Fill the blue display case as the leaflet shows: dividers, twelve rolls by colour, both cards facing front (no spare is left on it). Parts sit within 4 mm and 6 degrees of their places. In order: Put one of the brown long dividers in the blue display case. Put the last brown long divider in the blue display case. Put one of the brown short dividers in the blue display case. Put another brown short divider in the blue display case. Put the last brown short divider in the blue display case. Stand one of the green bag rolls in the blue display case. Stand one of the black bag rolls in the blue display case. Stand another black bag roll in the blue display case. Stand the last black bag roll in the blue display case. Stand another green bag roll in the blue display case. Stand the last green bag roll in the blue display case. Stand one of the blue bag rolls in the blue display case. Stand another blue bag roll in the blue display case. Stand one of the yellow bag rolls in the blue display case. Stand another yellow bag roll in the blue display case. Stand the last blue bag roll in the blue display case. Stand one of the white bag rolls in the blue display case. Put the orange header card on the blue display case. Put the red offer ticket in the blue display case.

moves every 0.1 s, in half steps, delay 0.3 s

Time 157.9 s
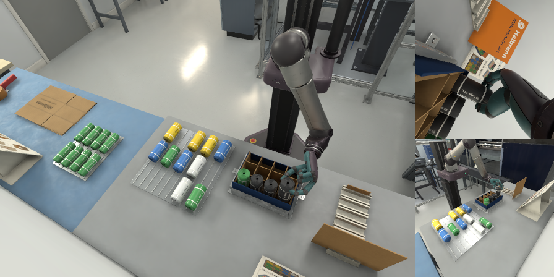C551 R550706351409522464537501407041t516519624i524575625m507575625r490543556l478542551e549613414

R497526504
hold
hold
hold
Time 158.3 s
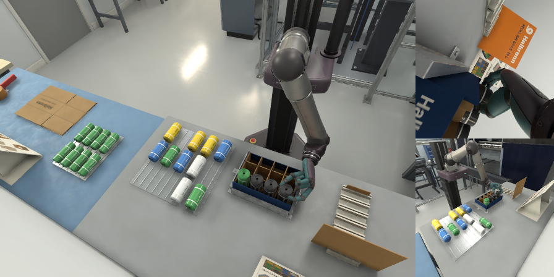C551 R550716351409522464537501407041t516519624i524575625m507575625r490543556l478542551e549622410

Rt501526493i499486497m499487496
R500498502t500509498i500495499m500496499
Rt500499500i500501500m500501500
Rt500497500i500504500m500503500
Rt500496500i499505500m500505500
Rt500495500i500507500m500506500r500500503l500499504
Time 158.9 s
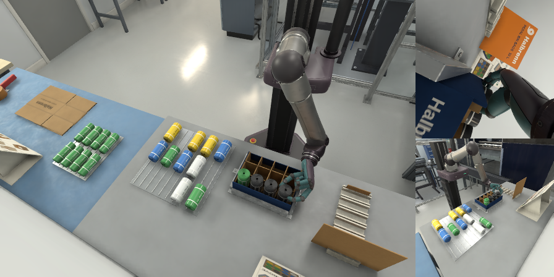C551 R550716351409522464537501407043t515517624i524575625m507575625r490543556l478542551e549622410

Ri500502500m500503500r500499504l500499503
Rt500499500r500498507l501498506
Rr500499504l500500503
Rr500501504l500501503
